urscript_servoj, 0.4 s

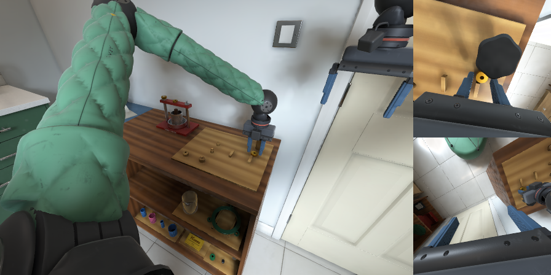R joints 114 24 -86 104 -65 98 -97, 639 62 1110, 0 0 -100, 0 100 0, 110. L joints -44 134 33 118 110 -60 -116, 675 295 837, 0 0 -100, 22 -98 0, 38. Torso joints 480. Camera 128 63 1260, 62 57 -54, 68 -74 0
servoj([1.9958, 0.4128, -1.4990, 1.8182, -1.1374, 1.7019, -1.6934]) # right
rq_move(0) # right
servoj([-0.7687, 2.3437, 0.5832, 2.0650, 1.9177, -1.0412, -2.0182]) # left
rq_move(168) # left
set_torso([0.480])

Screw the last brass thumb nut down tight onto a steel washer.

servoj([-0.7814, 2.3466, 0.5787, 2.0662, 1.9054, -1.0271, -2.0111]) # left
